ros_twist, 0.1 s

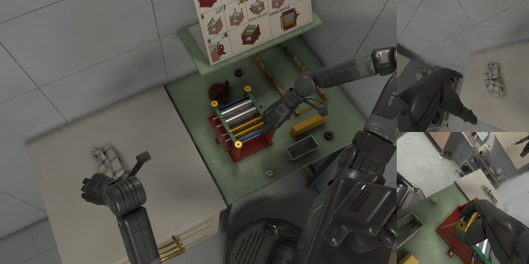R 278 -347 152, 9 -5 -99, 37 93 -1, 33, tips 15 23 124, 24 70 125, 6 71 126, -10 39 64, -21 39 58. L 595 152 388, 0 0 -100, -100 0 0, 96, tips 15 12 123, 21 -106 124, 4 -106 125, -13 -107 122, -28 -104 102. Base. Camera 241 254 1329, 22 -36 -91, -89 -45 -3

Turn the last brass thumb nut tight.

right_twist: {linear: {x: -0.003, y: -0.005, z: -0.004}, angular: {x: 0.06, y: 0.22, z: 0.73}}
right_gripper: {position: 0.033}
right_thumb: {thumb_x: 0.000, thumb_y: 0.000, thumb_z: 0.000}
right_index: {index_x: 0.000, index_y: 0.000, index_z: 0.000}
right_middle: {middle_x: 0.000, middle_y: 0.000, middle_z: 0.000}
right_ring: {ring_x: 0.000, ring_y: 0.000, ring_z: 0.000}
right_little: {little_x: 0.000, little_y: 0.000, little_z: 0.000}
left_twist: {linear: {x: 0.004, y: -0.003, z: -0.001}, angular: {x: 0.00, y: 0.00, z: 0.00}}
left_gripper: {position: 0.096}
left_thumb: {thumb_x: 0.000, thumb_y: 0.000, thumb_z: 0.000}
left_index: {index_x: 0.000, index_y: 0.000, index_z: 0.000}
left_middle: {middle_x: 0.000, middle_y: 0.000, middle_z: 0.000}
left_ring: {ring_x: 0.000, ring_y: 0.000, ring_z: 0.000}
left_little: {little_x: 0.000, little_y: 0.000, little_z: 0.000}
cmd_vel: {linear: {x: 0.000, y: 0.000}, angular: {z: 0.00}}
